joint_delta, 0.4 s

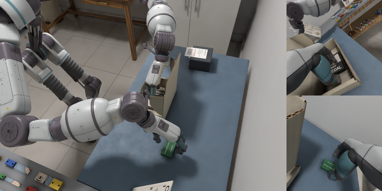R joints 71 46 -40 94 39 -71 33, 843 -326 62, 2 -1 -100, 100 -1 2, 67, tips 21 14 153, 30 101 155, 6 101 154. L joints 94 31 -79 97 84 -56 -30, 685 -75 39, 5 -1 -100, -3 100 -1, 57, tips 21 -19 153, 30 -97 155, 5 -96 155. Torso joints 432. Base. Camera 973 -712 881, -31 55 -78, 91 40 -8

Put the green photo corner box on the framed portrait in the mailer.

R498499499499499502500499t500500500i500500500m499500500 L541516513548520469545497t500497500i500502500m500502500 T502 B500500500
